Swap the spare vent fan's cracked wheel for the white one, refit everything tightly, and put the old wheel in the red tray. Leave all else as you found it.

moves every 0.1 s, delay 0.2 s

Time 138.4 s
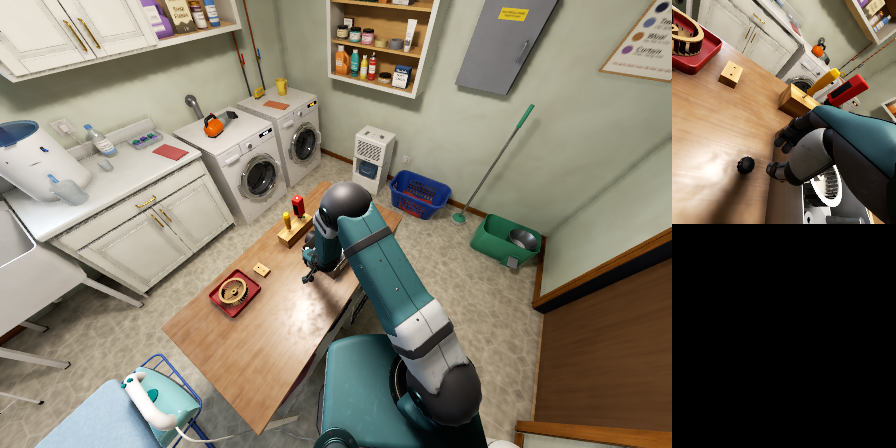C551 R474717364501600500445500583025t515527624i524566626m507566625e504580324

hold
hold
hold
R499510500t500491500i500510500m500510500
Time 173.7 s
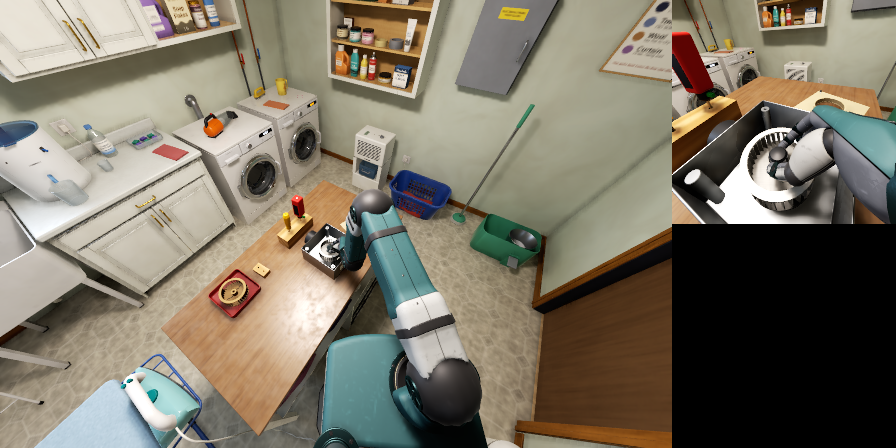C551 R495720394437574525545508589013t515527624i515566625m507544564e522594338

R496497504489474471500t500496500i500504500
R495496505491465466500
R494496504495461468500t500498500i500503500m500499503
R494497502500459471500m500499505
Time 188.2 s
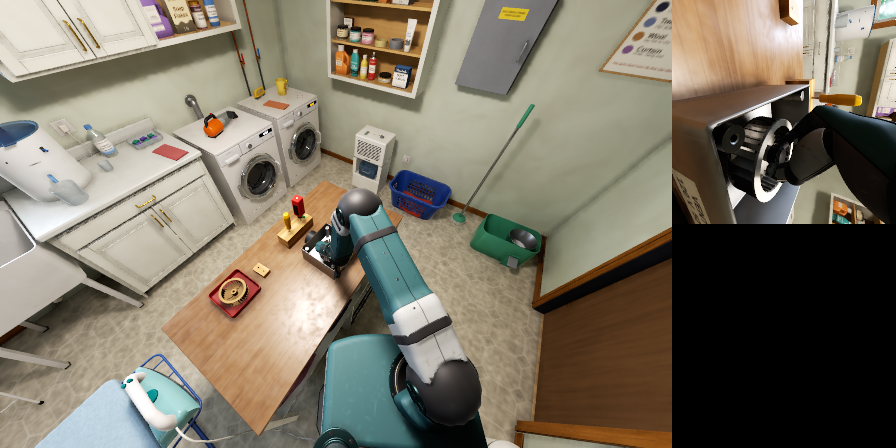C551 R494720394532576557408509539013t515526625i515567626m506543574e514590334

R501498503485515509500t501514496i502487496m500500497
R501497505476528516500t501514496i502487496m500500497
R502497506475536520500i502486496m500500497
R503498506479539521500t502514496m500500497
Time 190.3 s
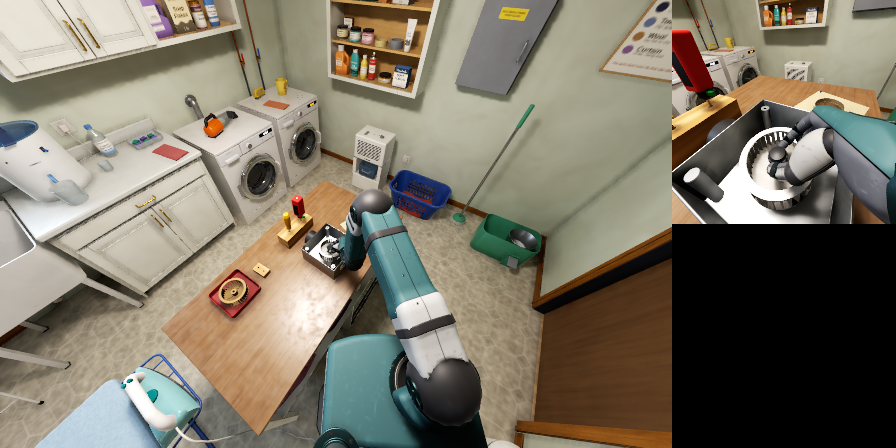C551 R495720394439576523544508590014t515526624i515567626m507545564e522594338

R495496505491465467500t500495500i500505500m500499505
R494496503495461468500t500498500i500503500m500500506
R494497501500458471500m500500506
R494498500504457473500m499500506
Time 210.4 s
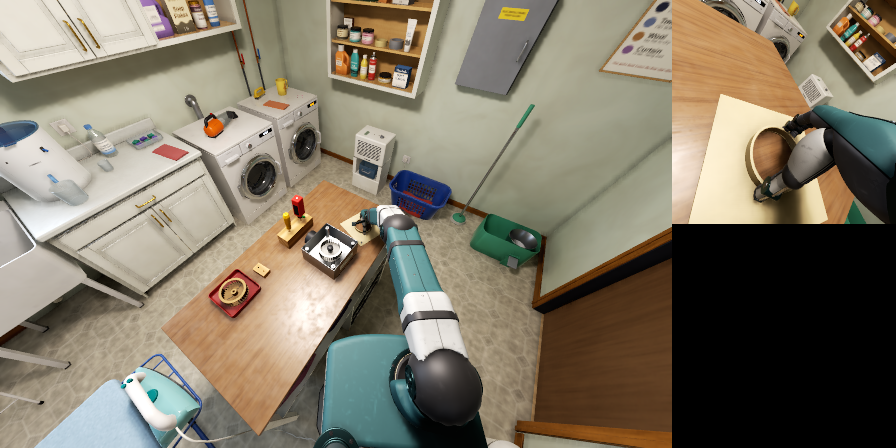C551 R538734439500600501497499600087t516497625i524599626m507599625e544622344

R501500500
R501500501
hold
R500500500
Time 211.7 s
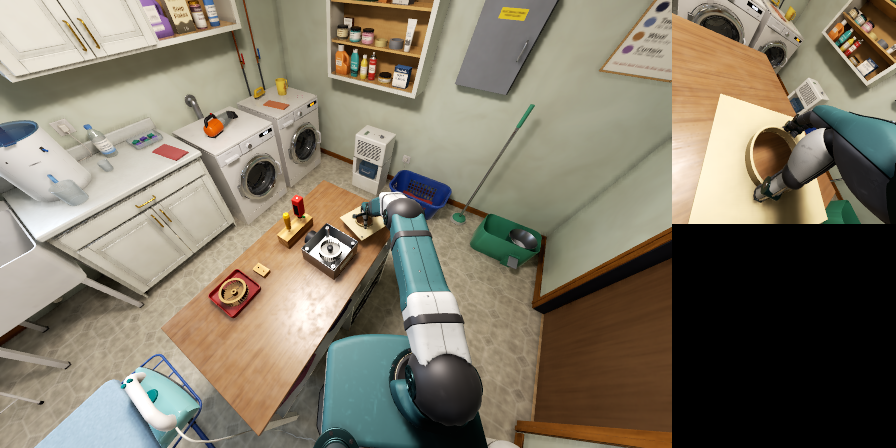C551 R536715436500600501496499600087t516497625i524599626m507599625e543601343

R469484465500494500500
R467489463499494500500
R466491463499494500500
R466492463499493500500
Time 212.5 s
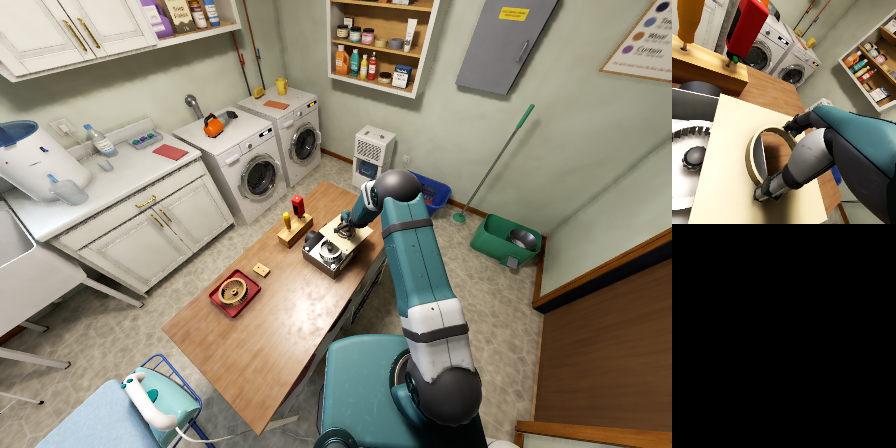C551 R510703406500600501477499597087t516497625i524599626m507599625e530576333

R483496482499496500500
R491498491
R496499497
hold
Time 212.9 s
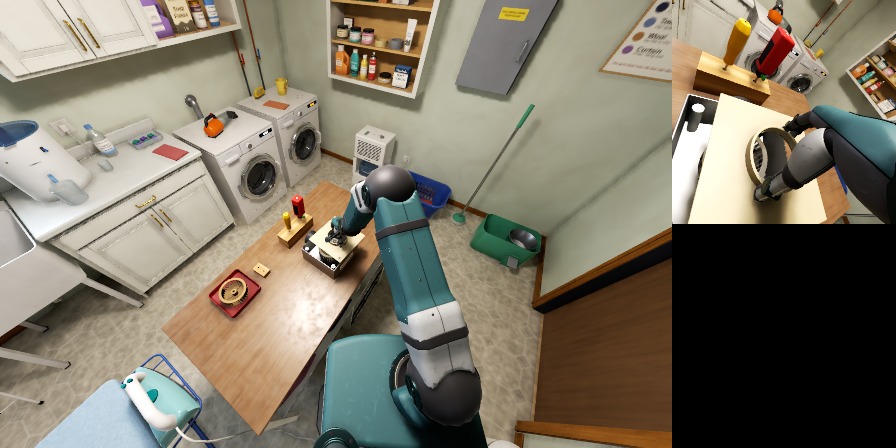C551 R502701398500600501472499596087t516497625i524599626m507599626e527572330

hold
hold
R492504497500498500500
R484508494500497500500
R483511494500497500500
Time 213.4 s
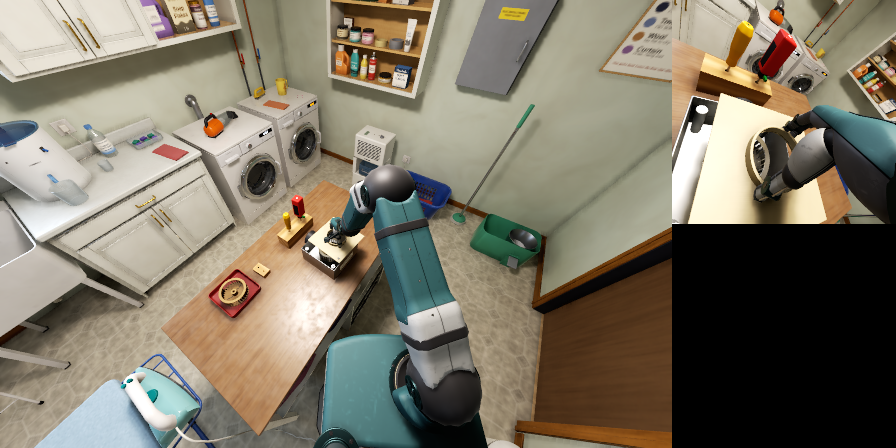C551 R502701397499600501472499596087t516497625i524599626m507599626e526572329

R486512495500497500500
R492513496
R497512498
R499507500
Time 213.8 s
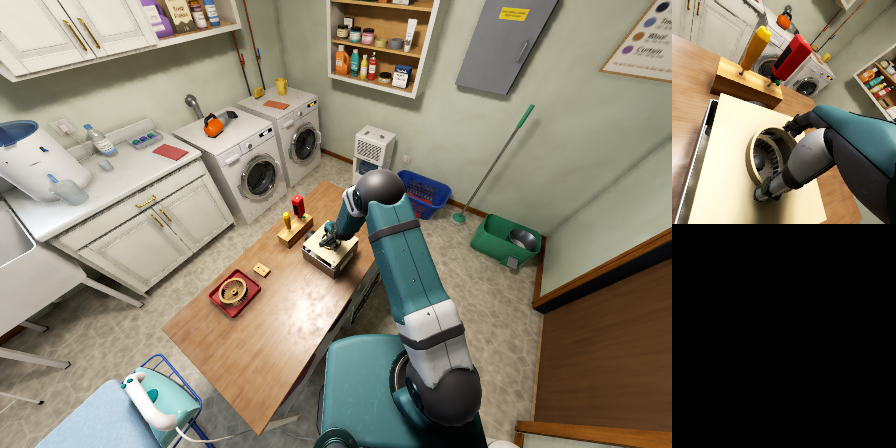C551 R495707395500600500467500594087t516497625i524599626m507599626e522576331

Rt500537500i498480502
hold
hold
hold
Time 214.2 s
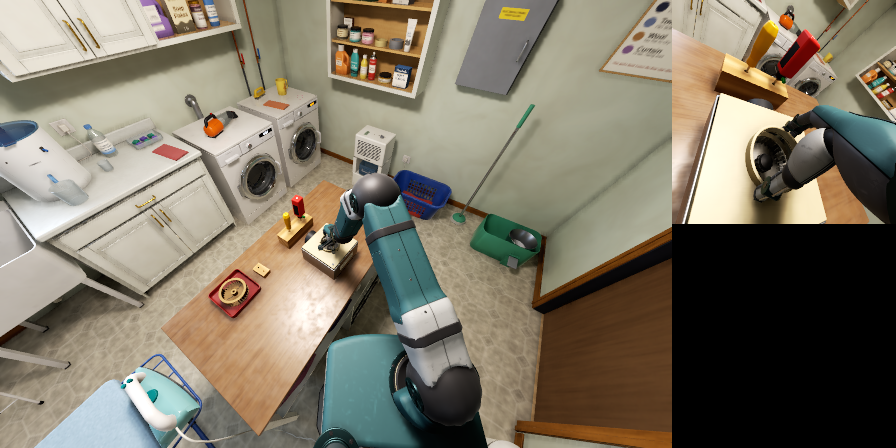C551 R494709394499600500467500594087t515497625i524599626m507599626e521578331

R500500500
R500501500
R500502499
hold
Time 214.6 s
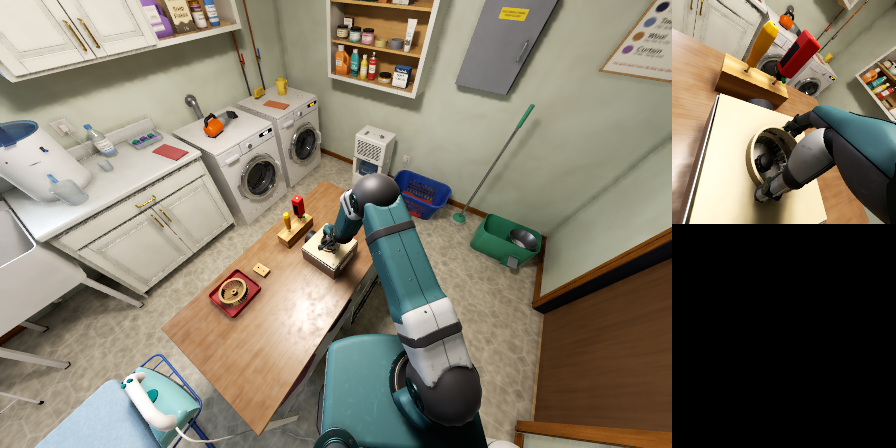C551 R494710395499600500467500594087t515497625i524599626m507599626e521578331

R500501500
R501500501
R501500500
R501501500
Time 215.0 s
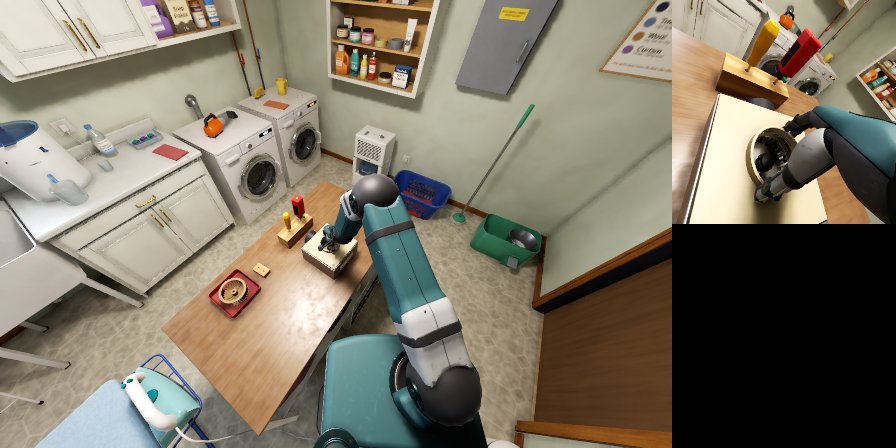C551 R494710394499600500467499594087t515497625i524599626m507599626e521579332

R500502500
R500503500
R500503500
R500503500
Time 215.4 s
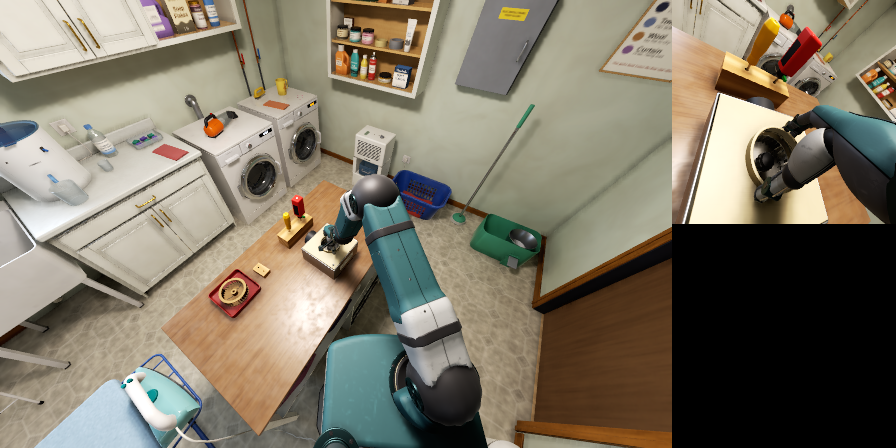C551 R495711395499600500467500594087t515497625i524599626m506599626e521579332

R500503500
R500502499
hold
hold
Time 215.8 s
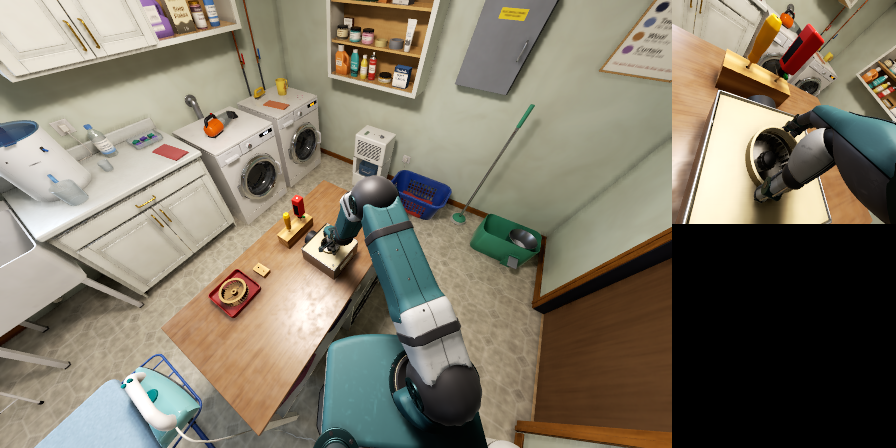C551 R495712395499600500467499594087t515497625i524599626m506599626e521581333

R499501500t501527501i498485502m500486500
Rt500509501i499495501m500495500
Rt500499500i500501500m500501500
Rt500497500i500503500m500503500
Rt500496499i500505499m500505500
Rt500495499i500505499m500507500
Rm500505500
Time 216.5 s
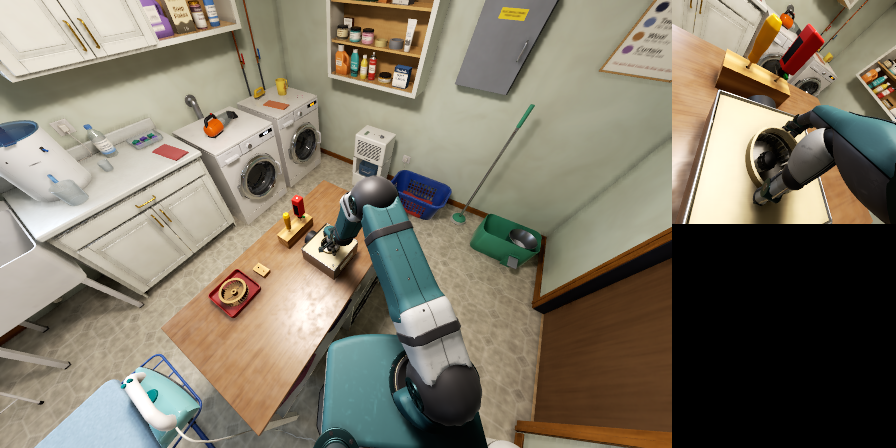C551 R495713395499600500467499594094t515493624i524602625m506601626e521581333

Rm500502500
hold
hold
hold
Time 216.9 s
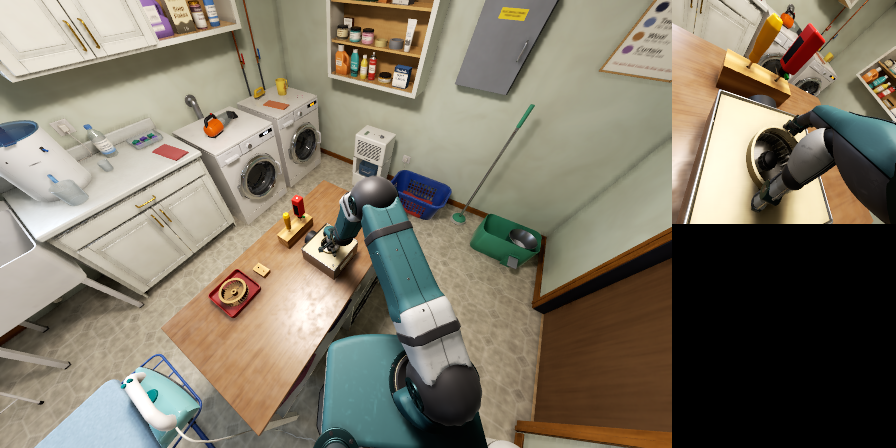C551 R494713395499600500467500594096t515487623i524606624m506606626e521581333

Rt500499500
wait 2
R501498500
R501487500
R499476502501500501500
R494472511506504505500
R488475523512507511500
R483485532516509516500
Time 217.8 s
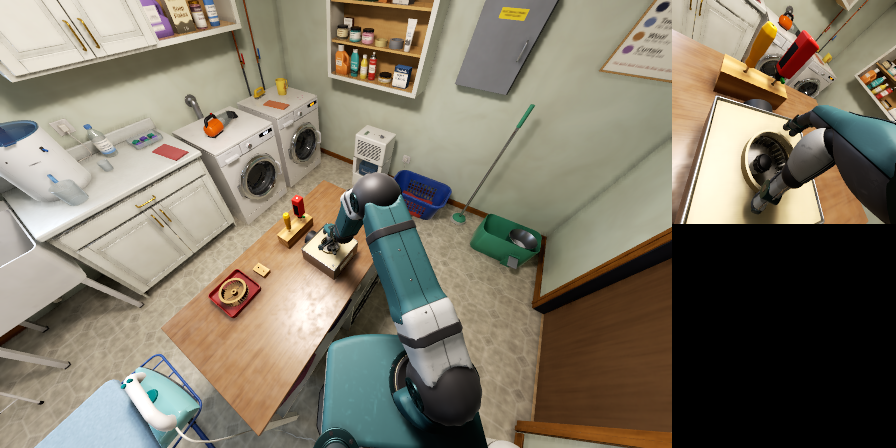C551 R494706396498600502468497595096t515488623i524606624m506606626e521575330

R480495537518510520500
R479501539519510523500
R480503539519508524500
R481505537519506523500
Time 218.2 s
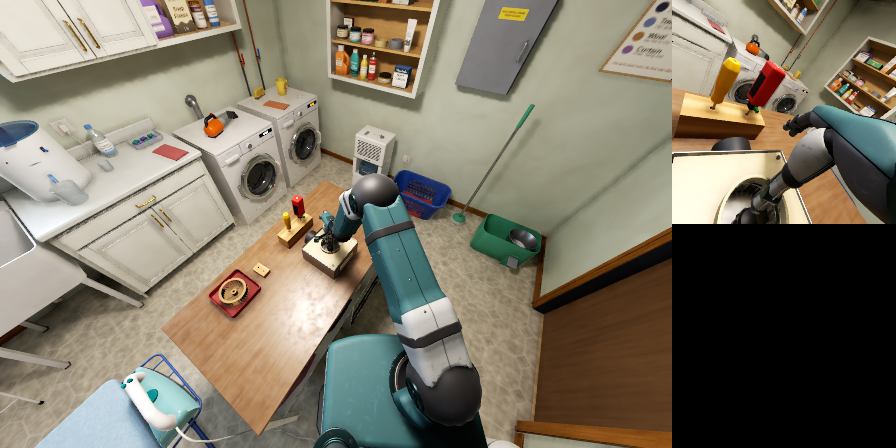C551 R487700409478595524483472595096t515488623i524606624m506606626e520580332

R482508533517505522500
R488514523513503516500
R494517512508501509500
R498512504
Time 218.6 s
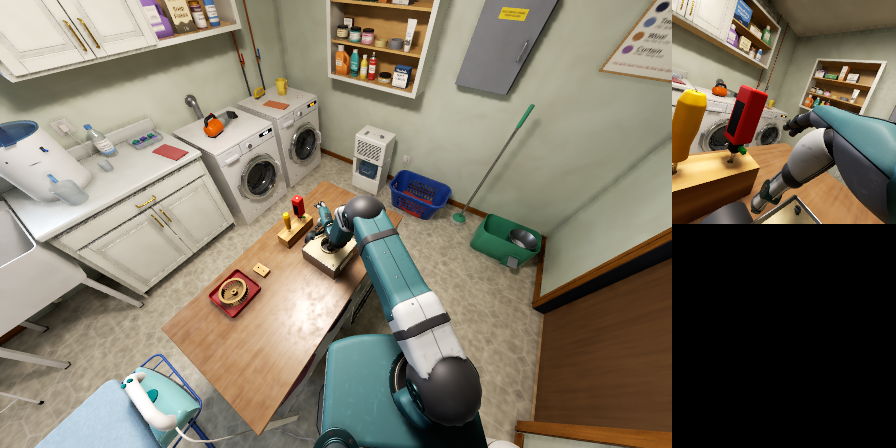C551 R476702427451571551508445583096t515488623i524606624m506606626e517606338

R500504501501500502500
hold
hold
Rt500507501i500492501m500494499
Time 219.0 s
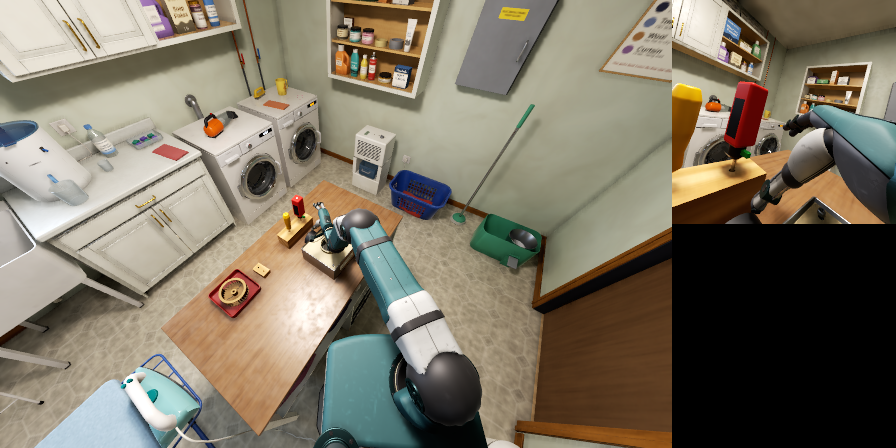C551 R475705429447565555512442581096t515488623i524606624m506606626e517612339

Rt500514501i500485501m500488499
Ri500486501m500488500
Rt501511501i500489500m500487501
Ri500495500m500487501
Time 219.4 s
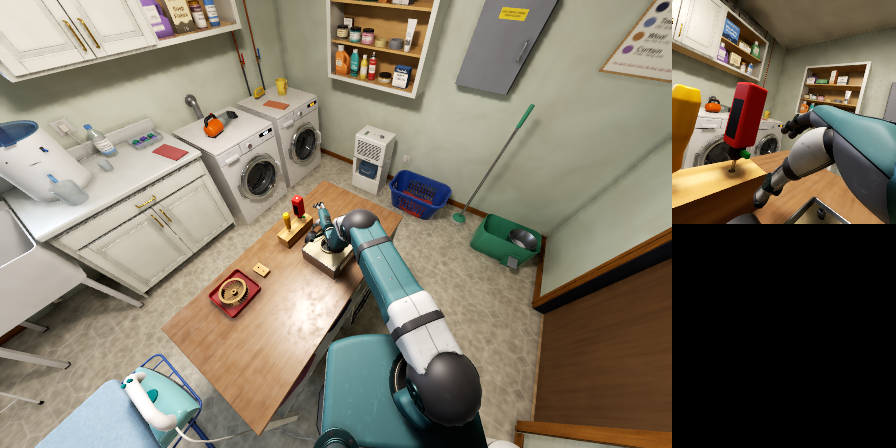C551 R475705429447565555512442581081t515498624i523592625m506596625e517612339

Rt500502499i500496500m500495500
Rt500501498i500496500m500495500
Rt500503499i501500500m500499500
Rt500506500i500496500m500493499
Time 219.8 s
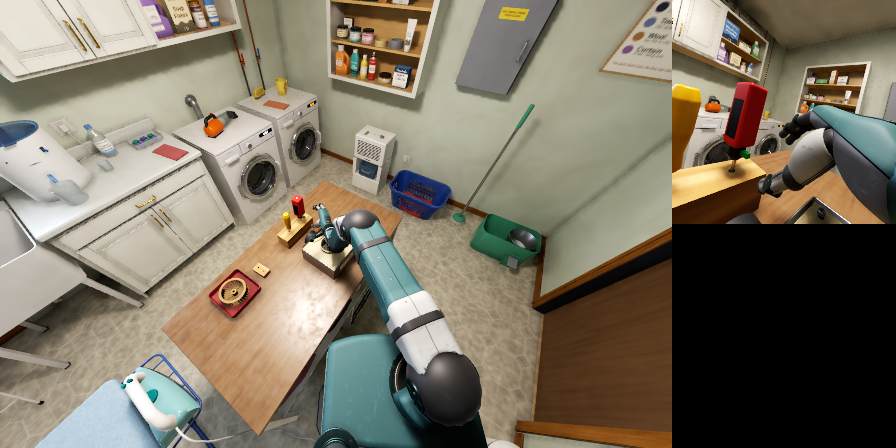C551 R475705429447565555512442581065t515505625i523585626m506585626e517612339

Rt500503500i500498500m500499500
Rt500506500i500497500m500497500
Rt501519498i499491499m500492498
Rt500504500i500498500m500499500
Rt499496500i500502500m500504500
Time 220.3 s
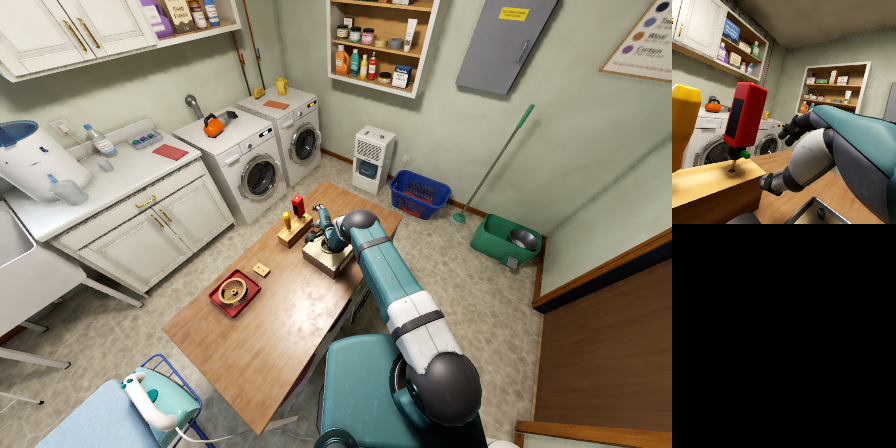C551 R475705429447565555512442581056t516511625i524583626m506581625e517612339

hold
hold
hold
R494500506
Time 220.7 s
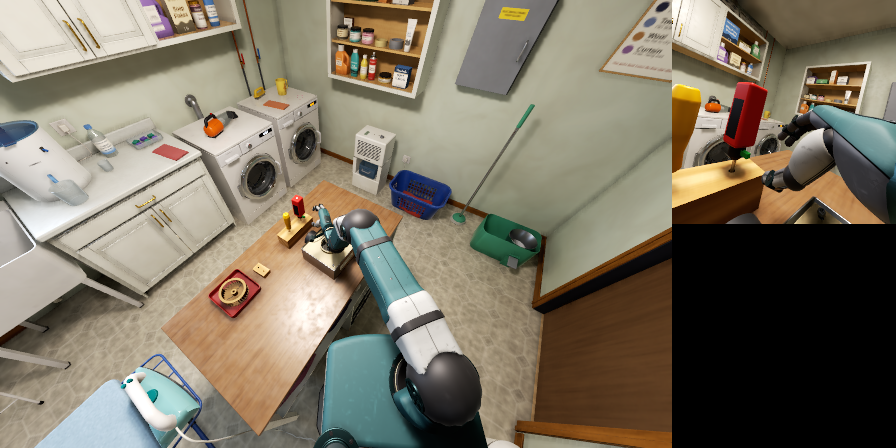C551 R475705429447565555512442581056t515512625i524582625m506583625e517612339

R488500513500499500500
R485500515500499500500
R485499515500499500500
R487499512500499500500
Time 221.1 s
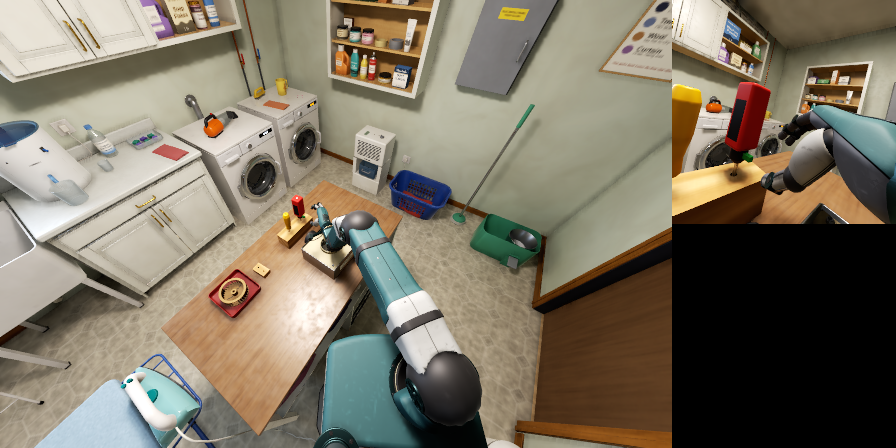C551 R471706433447565554511442581057t515511625i524583625m506583625e516615339

R489499509501499500500
R491500506
R493500504500499500500
R494499503
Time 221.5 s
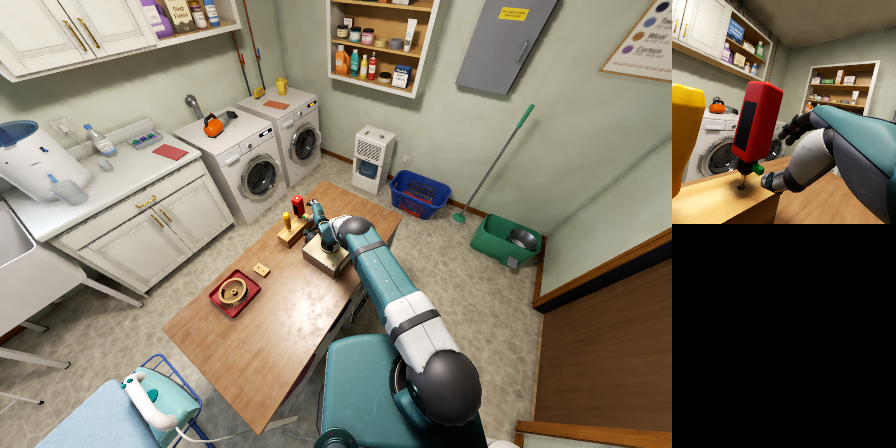C551 R466705438446565553510442581057t515511625i524583625m506583625e514620338

R495500503t502500500
R497501503
R501501501
R507499496
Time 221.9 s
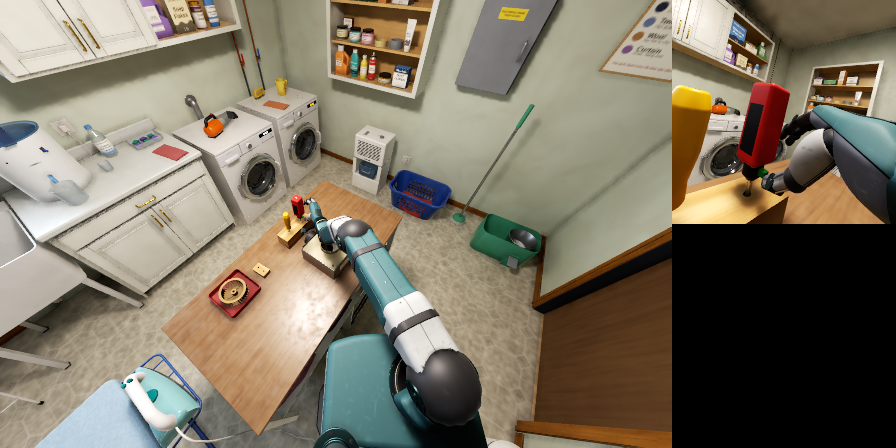C551 R463705439445565553509442581058t515510624i524583625m506583625e514621338

R514499492500501500500
R519500486500502500500
R521500482500502500500
R520500481500502500500
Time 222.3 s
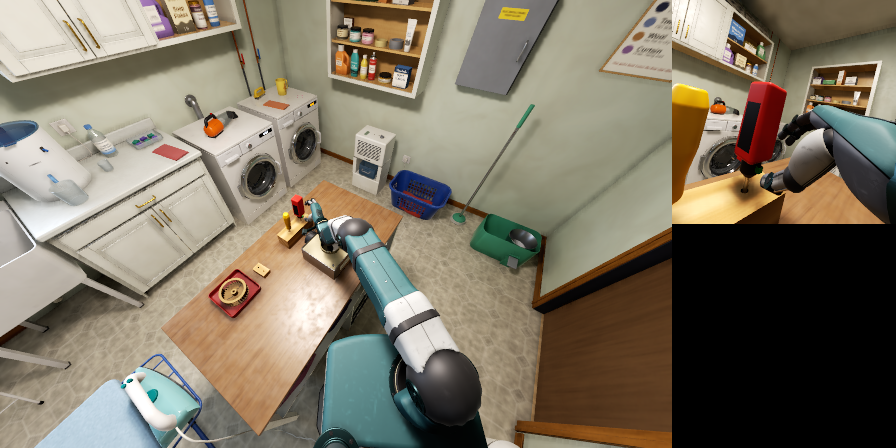C551 R467705437446565554510442581058t515510624i524583625m506583625e515617338

R516500484
R509500491
hold
hold
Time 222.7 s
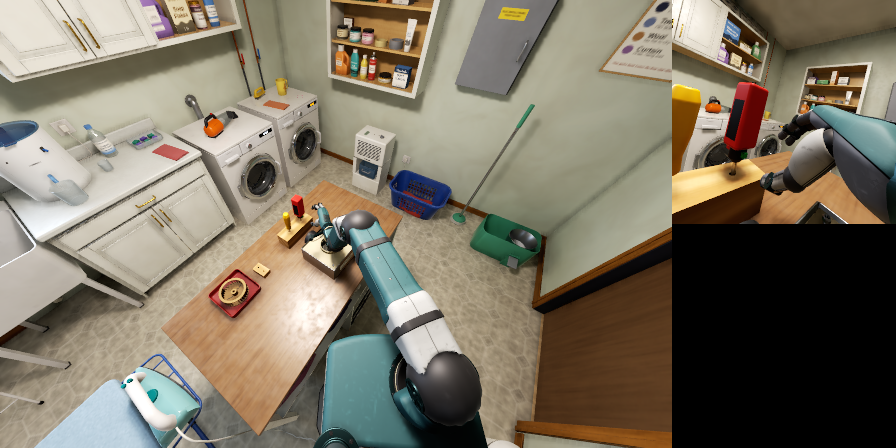C551 R475705429447565555512442580058t515510624i524583625m506583625e517612339

hold
R500487499500500500500
R500473500500500499500
R498460501502499494500
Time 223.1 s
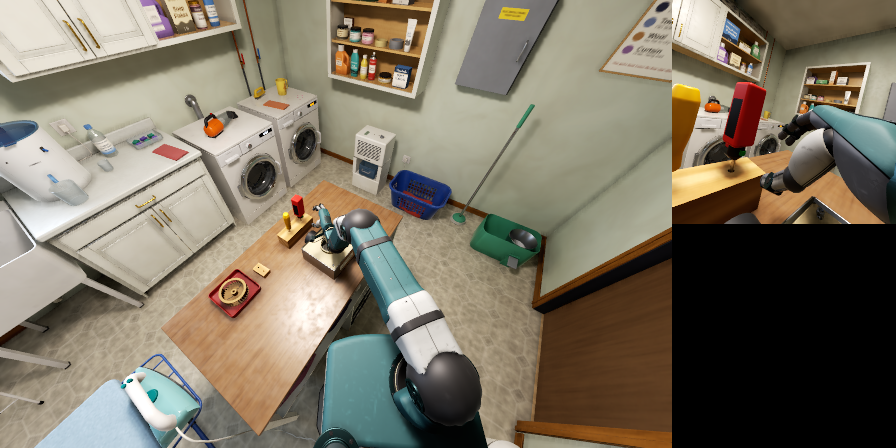C551 R475703429448565555512442580058t515510624i524583625m506583625e517610339

R496454503504497488500
R493463505507495481500
R492478507509494475500
R491488508510493473500
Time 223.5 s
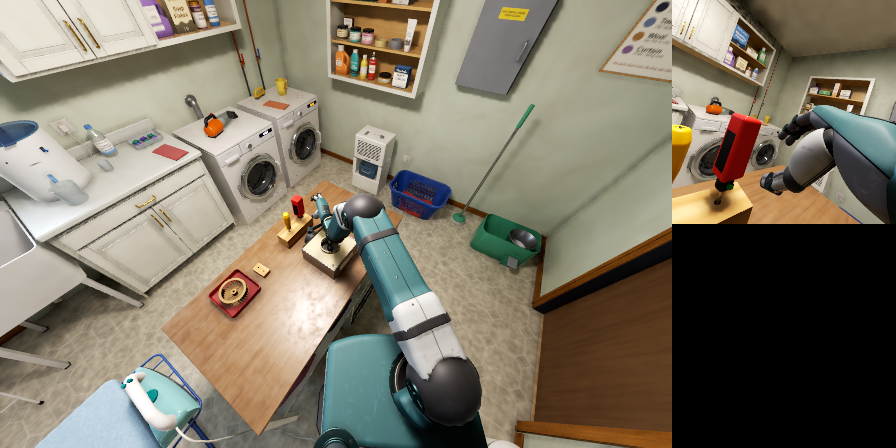C551 R474687430455569557502437578058t515510624i524583625m506583625e517597337

R490491508511493472500
R490492507512493472500
R491493507511493473500
R491492508511493473500
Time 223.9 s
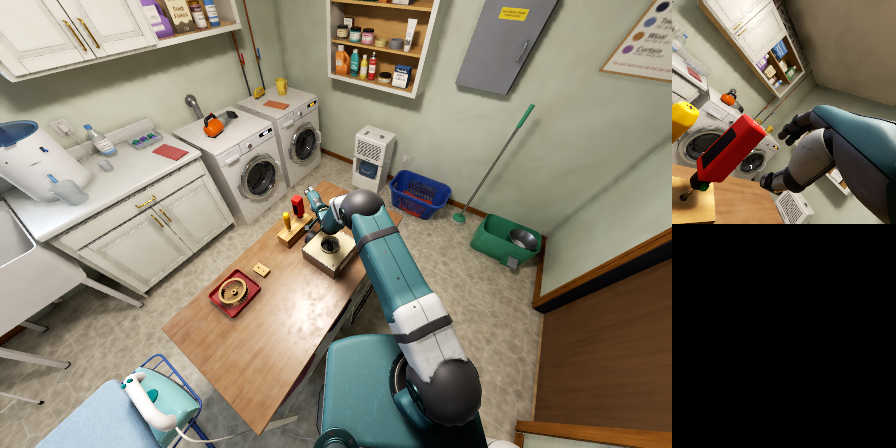C551 R471682434481572566462432563058t515510624i524583625m506583625e515591335

R491492508512493472500
R490491507512493472500
R490491507512493473500
R490490508512493473500
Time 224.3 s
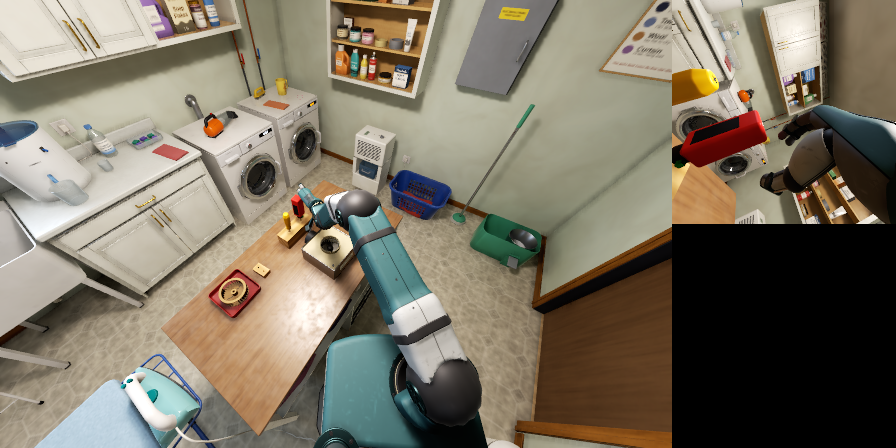C551 R468678438502563578430446546058t515510624i524583625m506583625e513591334

R489490508512493473500
R488490508513493473500
R488489507513493473500
R489489507513493474500
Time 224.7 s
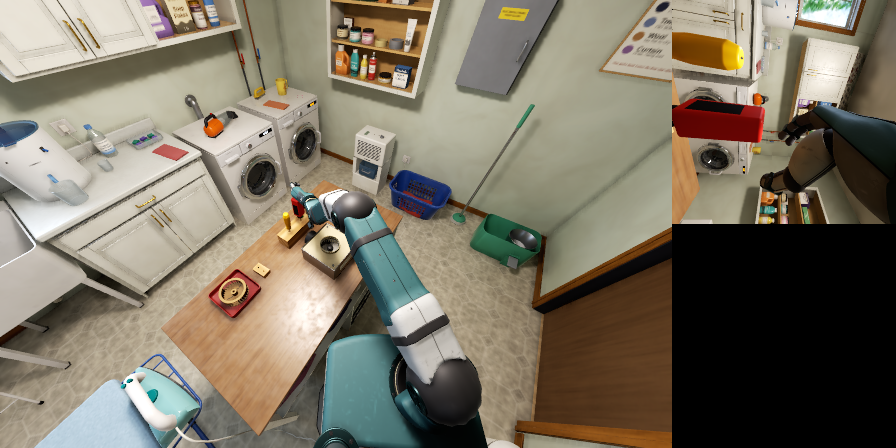C551 R463673442515543589408473529058t515510624i524583625m506583625e511592333

R489490506512494476500
R491492505509495481500
R493494503507496487500
R497497501504498493500
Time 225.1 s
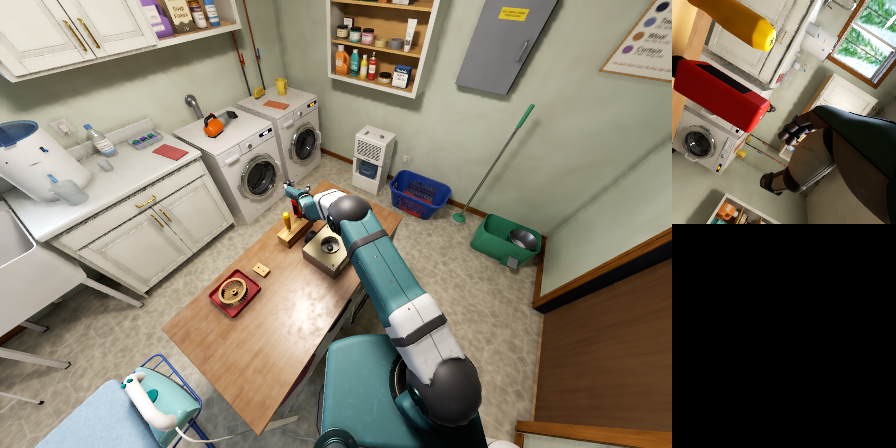C551 R459668445517520596402503517058t515510624i524583625m506583625e509594332

hold
hold
hold
R500510500
R500520500
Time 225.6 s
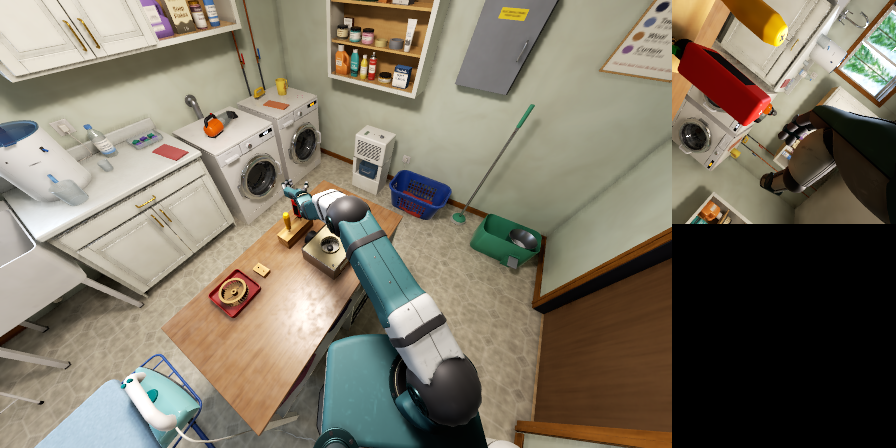C551 R458667446517516597402508516058t515510624i524583625m506583625e508594332

R500528500
R500531500
R501531499
R500528500
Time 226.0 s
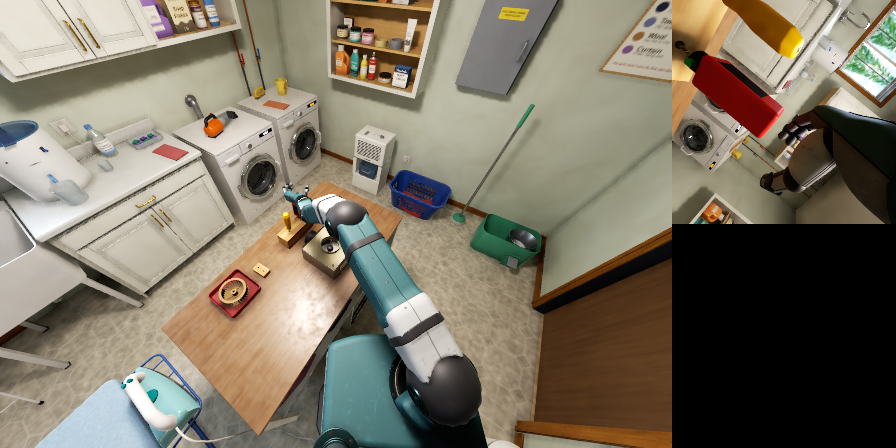C551 R458675446517516597402508516058t515510624i524583625m506583625e508600333

R499522503
R498515505
R499507503
hold
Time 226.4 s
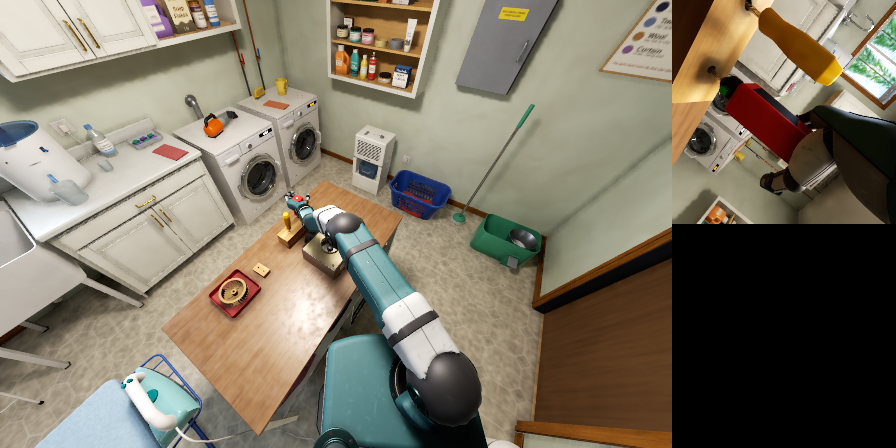C551 R458687447517516597402508516058t515510624i523583625m506583625e507614335

hold
hold
Rt501508500i498494500m498493500
Rt502523500i498489501m497488502
R500500500t503528498i499480497m498481495
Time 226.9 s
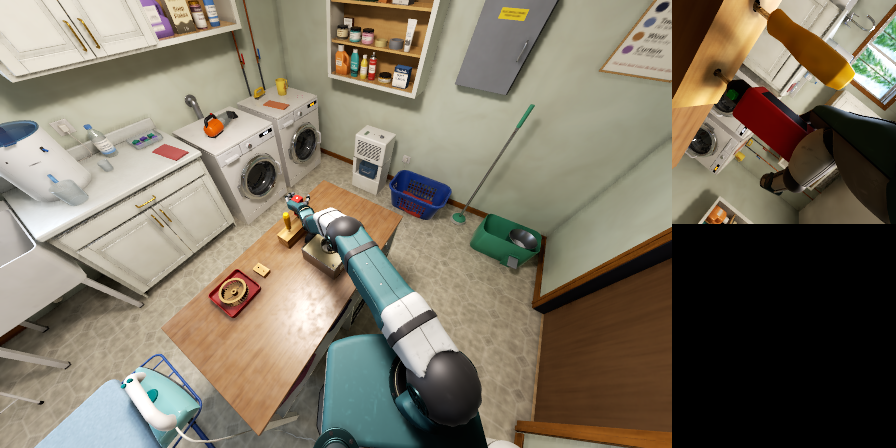C551 R458688447517516597402508516057t516510624i523583625m506583625e507614335

Rt504534492i500480496m500481494
Rt505535486i500480494m501481492
Rt504534485i500481493m501483490
Rt503533484i499482492m501484489
